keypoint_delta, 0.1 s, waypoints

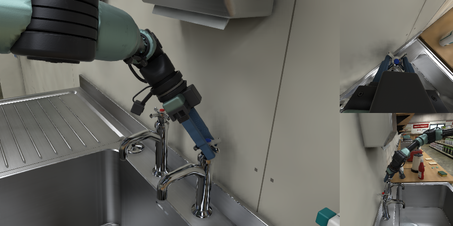R 94 331 572, 58 81 -12, -21 0 -98, 37. Camera 1400, 1 41 91, 100 -3 0

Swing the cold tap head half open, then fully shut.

R499501500506498519498498481
